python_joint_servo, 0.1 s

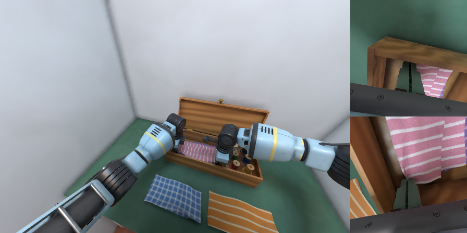R joints 91 42 -95 97 75 -76 -14, 480 -219 51, 1 -1 -100, 95 -32 1, 2. L joints 70 -9 -42 52 28 -98 110, 561 -7 50, 2 0 -100, 95 -33 2, 2. Torso joints 476. Base. Head 0 38. Camera 152 0 609, 79 0 -62, 0 -100 0
right.servo_j([1.589, 0.729, -1.657, 1.690, 1.313, -1.328, -0.242])
right.gripper.move(0.002)
left.servo_j([1.222, -0.164, -0.740, 0.910, 0.482, -1.706, 1.922])
left.gripper.move(0.002)
torso.move(0.476)
base.move(0.000, 0.000, 0.000)
head.move(-0.002, 0.663)

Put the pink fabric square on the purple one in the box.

right.servo_j([1.586, 0.728, -1.657, 1.688, 1.311, -1.326, -0.243])
right.gripper.move(0.001)
left.servo_j([1.222, -0.164, -0.740, 0.907, 0.481, -1.703, 1.921])
head.move(-0.004, 0.663)
